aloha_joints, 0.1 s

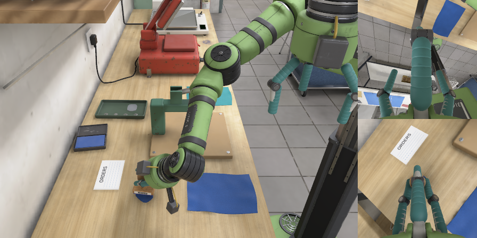R joints 66 19 -100 45 45 -88 110, 570 -357 74, 3 -73 -68, -94 -26 24, 29. L joints 114 9 -92 73 112 -98 65, 486 -6 431, 0 0 -100, 0 -100 0, 102. Torso joints 892. Camera 914 136 694, -58 -58 -58, -71 71 0
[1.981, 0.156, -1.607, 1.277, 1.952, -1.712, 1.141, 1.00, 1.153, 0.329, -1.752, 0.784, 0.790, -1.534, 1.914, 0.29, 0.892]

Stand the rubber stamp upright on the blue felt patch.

[1.981, 0.157, -1.607, 1.278, 1.953, -1.712, 1.141, 1.00, 1.127, 0.298, -1.751, 0.718, 0.782, -1.499, 1.905, 0.00, 0.892]
